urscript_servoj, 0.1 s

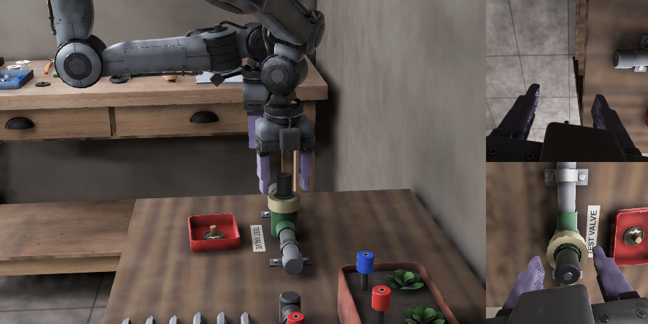R joints 67 0 -104 67 -68 -16 -123, 434 31 107, 0 0 -100, -98 -18 0, 65. L joints -4 3 0 103 18 -99 -29, 403 281 118, 0 0 -100, -20 -98 0, 70. Torso joints 649. Base. Camera 323 -1072 555, 3 94 -34, 100 -4 -2
servoj([1.1684, 0.0039, -1.8165, 1.1724, -1.1904, -0.2777, -2.1545]) # right
rq_move(78) # right
servoj([-0.0779, 0.0497, -0.0078, 1.8048, 0.3199, -1.7342, -0.5066]) # left
rq_move(65) # left
set_torso([0.649])
set_base([0.000, 0.000, 0.0000])

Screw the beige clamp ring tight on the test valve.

rq_move(69) # right
